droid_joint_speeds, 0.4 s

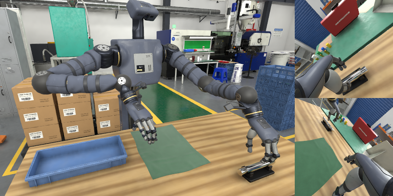R joints 61 61 -74 128 44 -67 55, 472 -190 954, 1 0 -100, 96 28 1, 96, tips 15 -12 123, 21 106 124, 4 106 125, -13 107 122, -28 104 102. L joints 59 11 -40 52 31 -63 14, 748 138 913, 0 1 -100, -99 17 0, 44, tips 15 -17 124, 23 -76 125, 6 -77 125, -10 -40 66, -21 -39 59. Torso joints 731. Base. Camera 995 -463 1310, -83 46 -33, 49 87 0

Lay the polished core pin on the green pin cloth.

[0.00, 0.00, 0.00, 0.00, 0.00, 0.00, 0.00, 0.00, 0.000, 0.000, 0.000, 0.000, 0.000, 0.000, 0.000, 0.000, 0.000, 0.000, 0.000, 0.000, 0.000, 0.000, 0.000, -0.04, 0.01, 0.02, -0.10, 0.01, 0.13, -0.05, 0.64, 0.000, -0.021, 0.000, 0.000, 0.008, 0.000, 0.000, 0.008, 0.000, 0.000, 0.000, -0.005, 0.000, 0.000, 0.000, 0.000, 0.000, 0.000, 0.000]
